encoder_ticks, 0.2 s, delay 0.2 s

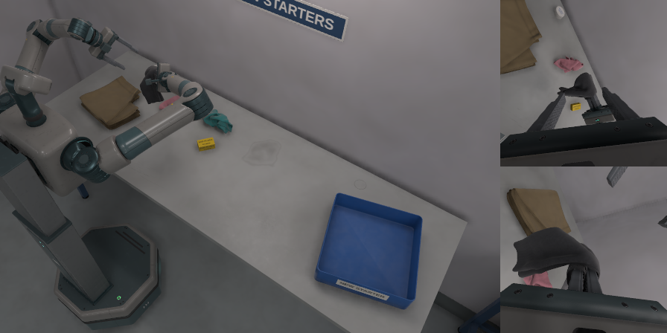R joints 111 28 -121 105 4 -2 30, 677 81 336, 35 84 -41, 46 22 86, 4. L joints 99 40 -63 126 79 -95 151, 583 122 453, 59 -25 -77, 71 -30 64, 90. Torso joints 755. Base. Camera -326 -1199 1565, 51 36 -78, 59 -81 2
3313,2366,669,3246,2094,2030,2394,4,3170,2505,1335,3484,2947,972,3768,90,755,0,0,2048

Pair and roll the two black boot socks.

3313,2366,668,3246,2095,2030,2395,0,3170,2505,1335,3484,2947,972,3768,90,755,0,0,2048
